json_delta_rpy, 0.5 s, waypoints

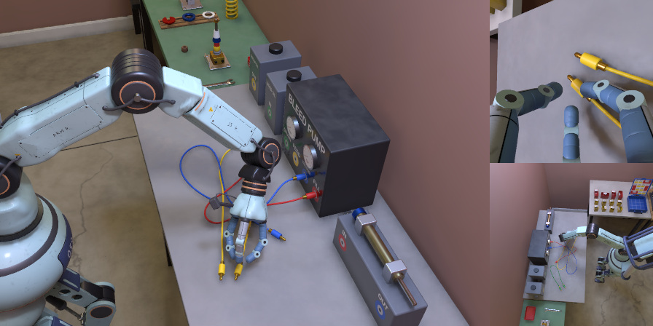R 492 -160 896, -29 -63 -72, 30 65 -70, 25, tips 0 -20 147, 18 10 147, -18 10 147. Base. Camera 363 -894 1931, 13 70 -70, 99 -17 1

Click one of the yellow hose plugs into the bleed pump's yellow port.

{"arm": {"position": {"x": -5.2, "y": -10.9, "z": -28.7}, "rotation": {"roll": 0.0, "pitch": 0.2, "yaw": 0.4}, "thumb": {"thumb_x": 0.0, "thumb_y": -0.1, "thumb_z": 0.2}, "index": {"index_x": 0.0, "index_y": -0.1, "index_z": 0.0}, "middle": {"middle_x": 0.1, "middle_y": 0.0, "middle_z": 0.0}}, "base": {"forward": 0.2, "left": 0.0, "turn_left": 0.0}}
